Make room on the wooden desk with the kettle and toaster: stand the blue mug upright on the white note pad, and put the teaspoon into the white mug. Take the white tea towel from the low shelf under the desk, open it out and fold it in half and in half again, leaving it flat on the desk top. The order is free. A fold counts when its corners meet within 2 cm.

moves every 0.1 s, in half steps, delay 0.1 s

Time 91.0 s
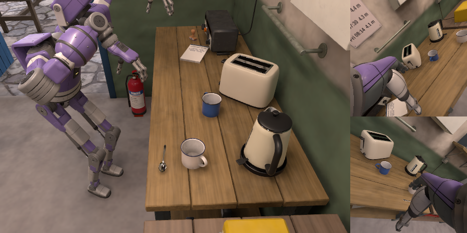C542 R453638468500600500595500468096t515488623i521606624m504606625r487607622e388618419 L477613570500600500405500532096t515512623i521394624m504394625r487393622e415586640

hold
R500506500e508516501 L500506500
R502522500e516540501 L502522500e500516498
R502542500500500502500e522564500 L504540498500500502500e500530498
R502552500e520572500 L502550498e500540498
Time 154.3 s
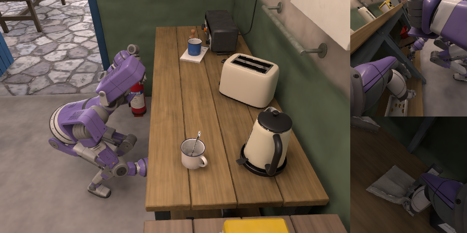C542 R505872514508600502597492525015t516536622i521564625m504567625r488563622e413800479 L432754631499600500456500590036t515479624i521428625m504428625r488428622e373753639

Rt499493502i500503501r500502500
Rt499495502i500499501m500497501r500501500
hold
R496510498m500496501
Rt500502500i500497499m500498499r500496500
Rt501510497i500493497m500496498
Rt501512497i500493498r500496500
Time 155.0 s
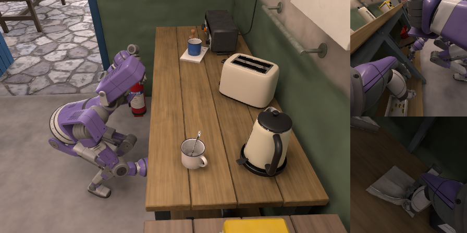C542 R505871514508600502597492525013t516535623i520561625m504564625r488562622e413800479 L432754631499600500456500590036t515479624i521428625m504428625r488428622e373753639

Rt501515495i500491497m500496499
Rt501514495
Rt501514494i500491497m500496499r500499500
Rt501514494i500490497m500496499r500499500
R496510498r500498500
hold
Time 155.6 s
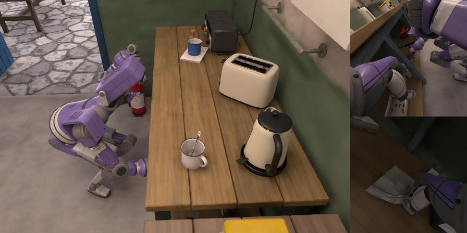C542 R505872514508600502597492525004t517541622i521559624m504560624r488557622e413800479 L432754631499600500456500590036t515479624i521428625m504428625r488428622e373753639

Rt501514494m500496499
Ri499489497
Rt501515494
Rr500499500
R494512498m500496499
Rt501516494i500489496
Rr500499500
R498502500500500500500
R494502500500500502500i499488496m500496499
R494498498t501517493r500499500
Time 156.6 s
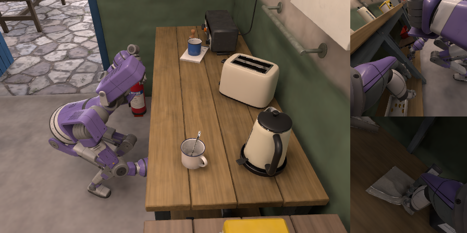C542 R504871514508600502597492525003t517541623i521558625m504559624r488556622e413800479 L432754631499600500456500590036t515479624i521428625m504428625r488428622e373753639

R494488498m501496499
R494474498m501496499r500499500
R496460500i500487496
R498452500m500495498r500499500
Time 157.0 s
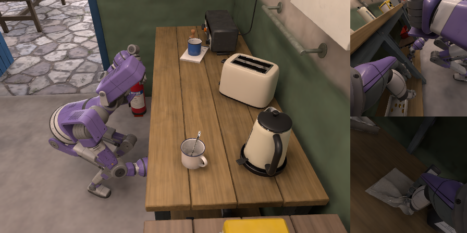C542 R503867514507600502597493525002t517542623i520559625m504559624r488555622e411801477 L432754631499600500456500590036t515479624i521428625m504428625r488428622e373753639

R500446500t501517493
R500450500i500486495r500499500
R500466500m500495498
R500480500r500499500
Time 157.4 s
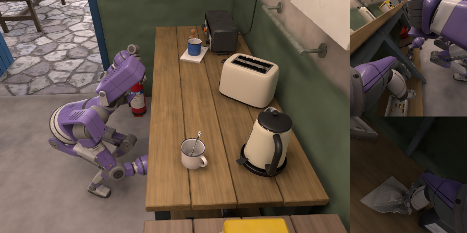C542 R503858513507600502597493525002t517542623i521558626m504559624r488554622e409801475 L432754631499600500456500590036t515479624i521428625m504428625r488428622e373753639

Rt501518492
hold
hold
hold
R498486500m500495498
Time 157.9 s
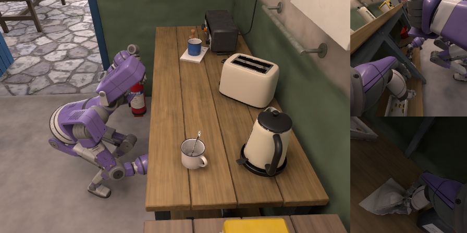C542 R503856513507600502597493525002t517541623i522558626m504558624r488553622e409801474 L432754631499600500456500590036t515479624i521428625m504428625r488428622e373753639

R494470502
R486448501
R480430500
R478418498e494498477
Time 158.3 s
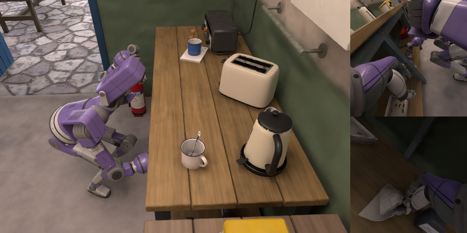C542 R501846514507600502597493525002t517541623i522558626m504558624r488553622e407802473 L432754631499600500456500590036t515479624i521428625m504428625r488428622e373753639

R476414498e507490460
R474418494e509488459
R467426485500500502500e494498477
R455442464
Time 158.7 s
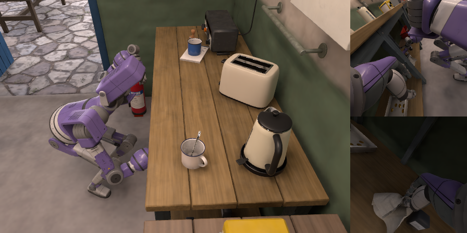C542 R495829512507600502597493524002t517541623i522558626m504558624r488553622e407801466 L432754631499600500456500590036t515479624i521428625m504428625r488428622e373753639

R440460443500498504500
R432474424
R426480418498498504500
R425484414
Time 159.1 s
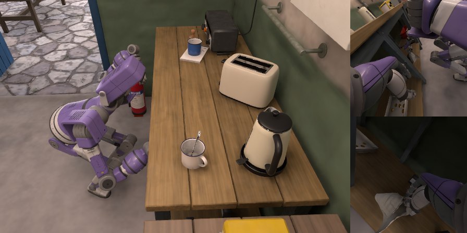C542 R483823501506600502597494525002t517541623i522558626m504558624r488553622e399801458 L432754631499600500456500590036t515479624i521428625m504428625r488428622e373753639

R426484416500498504500
R426484416500498504500
R425484414
R425486416498500504500
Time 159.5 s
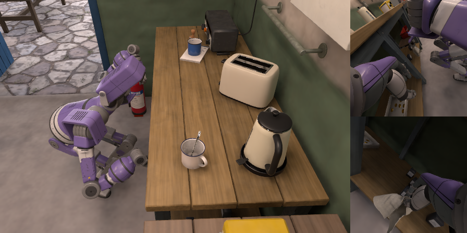C542 R466819481504600501596496527002t517541623i522558626m504558624r488553622e378794439 L432754631499600500456500590036t515479624i521428625m504428625r488428622e373753639

R425484416498498504500
R425484416500498504500
R426484416500498504500
R428486418
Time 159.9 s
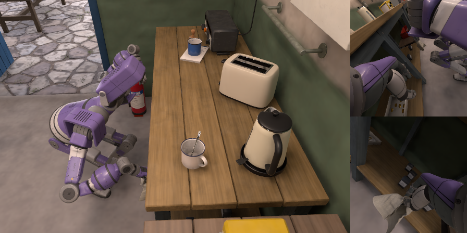C542 R450815463502600501596498528002t517541623i522558626m504558624r488553622e359776424 L432754631499600500456500590036t515479624i521428625m504428625r488428622e373753639

R436486429500498504500e425384456
R450488446e443418481
R465492461498500502500
R480496474
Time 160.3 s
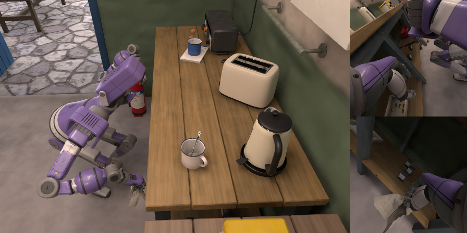C542 R439813452500600500596499529002t517541623i522558626m504558624r488553622e346758419 L432754631499600500456500590036t515479624i521428625m504428625r488428622e373753639

hold
hold
hold
hold
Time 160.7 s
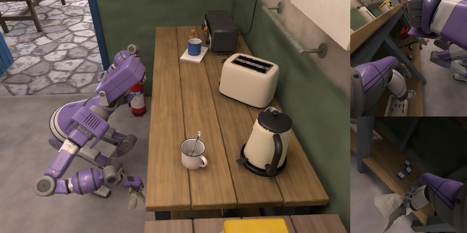C542 R438813450500600500596500528002t517541623i522558626m504558624r488553622e345757420 L432754631499600500456500590036t515479624i521428625m504428625r488428622e373753639

hold
L500498500
R498496500 L500494500
R498488500e500484496 L500488500e496484502
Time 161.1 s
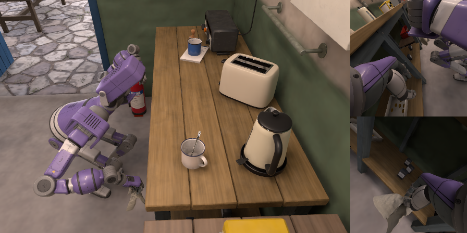C542 R438812450500600500596500528002t517541623i522558626m504558624r488553622e344757420 L432753631499600500456500590036t515479624i521428625m504428625r488428622e373753639

R500478500e502474494 L498480500e490472501
R500470500e502468494 L498472500e488460503
R500462500e500464496 L498462500e486450505
R500454502e500458496 L500456500e483440507
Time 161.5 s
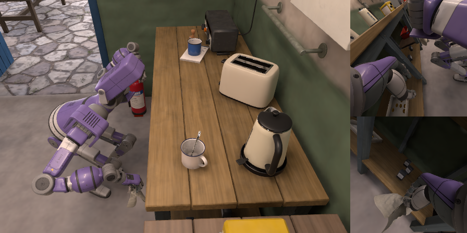C542 R438806450500600500596500528002t517541623i522558626m504558624r488553622e345751418 L431748631499600500456500590036t515479624i521428625m504428625r488428622e371745640

R500446500e500450494 L500448500e481432507
R500444500e500448494 L500444500e481428507
R500448500e500448494 L498448500e483434507
R500452500e500448496 L500454502e485440507
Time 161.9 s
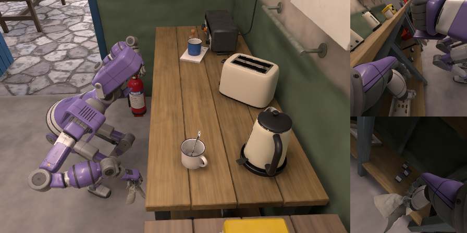C542 R438796450500600500596500528002t517541623i522558626m504558624r488553622e345743418 L431738631499600500456500590036t515479624i521428625m504428625r488428622e368734641

R500452500e500446496 L500454502e485440507
R500452500e500444496 L500452500500500498500e485438507
R500452500e500442496 L498452498e485440507
R500452498500500498500e500446498 L500454500e487440507
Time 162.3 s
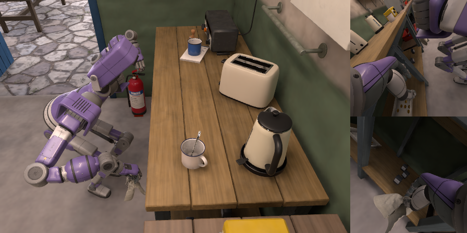C542 R438786450500600500596500528002t517541623i522558626m504558624r488553622e345732417 L431728631500600500456500590036t515479624i521428625m504428625r488428622e365721642

R500454500e500450498 L500456500e489444507
R500462500e500460500 L500462500e491452507
R502464500e502462502 L500464500e492454505
R500458500e500458502 L500458500e489446507
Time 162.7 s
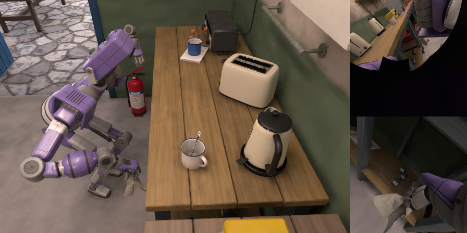C542 R438777450501600500596499528002t517541623i522558626m504558624r488553622e345722416 L431719631500600500456500590036t515479624i521428625m504428625r488428622e363709644

R500458500e500460502 L500458500e491446507
R500458500e500462502 L500460500e491448507
R500460500e500464504 L502462500e491450507
R500462500e498466504 L500460500e491448507
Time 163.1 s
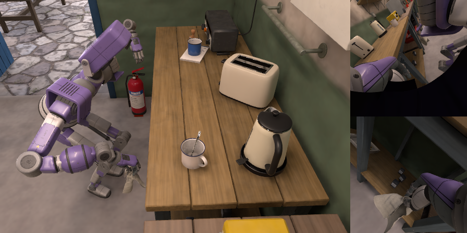C542 R438768450501600500596499528002t517541623i522558626m504558624r488553622e345711417 L431709631500600500456500590036t515479624i521428625m504428625r488428622e361695646

R500462500e500468504 L500460500e493450507
R500464500e500470504 L500464500e494454506
R500466500e500470504 L500466500e494456506
R500464500e500470504 L500464500e494456506
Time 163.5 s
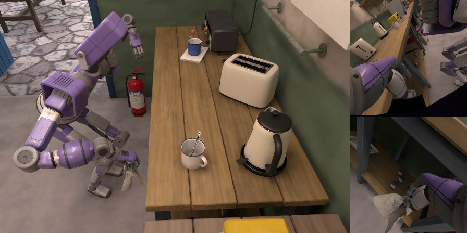C542 R438760450501600500596499528002t517541623i522558626m504558624r488553622e345705418 L431702631500600500456500590036t515479624i521428625m504428625r488428622e359685647

R500462500e500468504 L500464500e496454506
R500460500e500466504 L502462500e496452506
R500462500e500466504 L500462500e496450506
R500462500e500468504 L500462500e496452506
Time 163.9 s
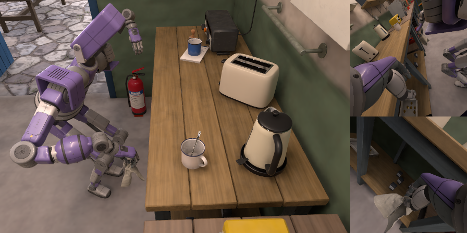C542 R438752450501600500596499528002t517541623i522558626m504558624r488553622e344698418 L431694631500600500456500590036t515479624i521428625m504428625r488428622e358675648

R500462500e502468502 L500462500e496452506
R500464500e502468502 L502464500e498456506
R500464500e502468502 L500464500e498456506
R500462500e502466502 L500462498e496454504
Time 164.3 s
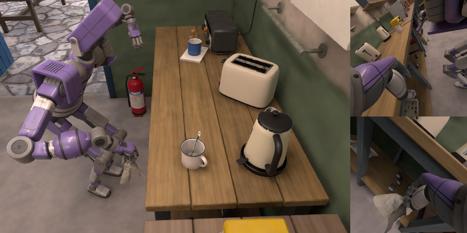C542 R438746450501600500596499528002t517541623i522558626m504558624r488553622e344693419 L432687631500600500456500590036t515479624i521428625m504428625r488428622e358668649

R500464500500500502500e502466502 L500462500e496452504
R500464498e502464502 L500462500e496448504
R500462500e500464502 L500462500500500502500e496446504
R500468500e498468504 L500468498e496452504
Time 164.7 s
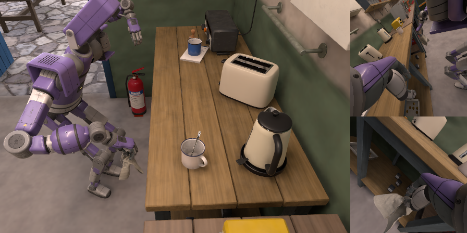C542 R438737450500600500596500528002t517541623i522558626m504558624r488553622e344684419 L432678631499600500456500590036t515479624i521428625m504428625r488428622e357656650

R500474500e500472504 L502474500e494458502
R500484500e500482502 L500484500e494466500
Re500490500 L500490500e496478498
L500496500e496488498
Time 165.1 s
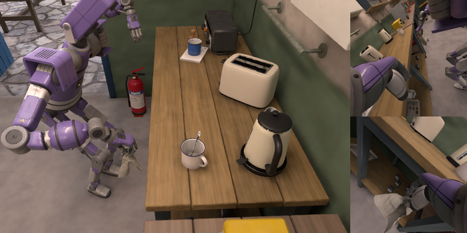C542 R438733450500600500596500528002t517541623i522558626m504558624r488553622e344680420 L432674631499600500456500590036t515479624i521428625m504428625r488428622e356648650

R500498500 Le500498500
hold
hold
hold
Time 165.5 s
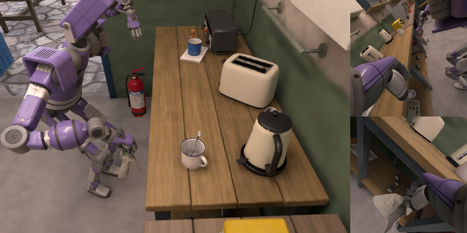C542 R438733450500600500596500528002t517541623i522558626m504558624r488553622e344680420 L432674631499600500456500590036t515479624i521428625m504428625r488428622e356648650

hold
hold
hold
hold
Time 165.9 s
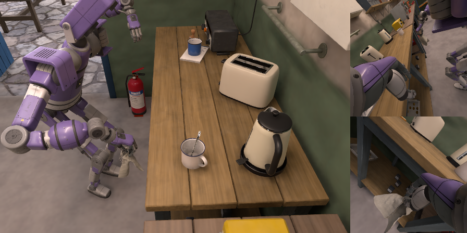C542 R438733450500600500596500528002t517541623i522558626m504558624r488553622e344680420 L432674631499600500456500590036t515479624i521428625m504428625r488428622e356648650

hold
hold
R500484500 L509500491498498500500
R500462500 L522500478496494498500
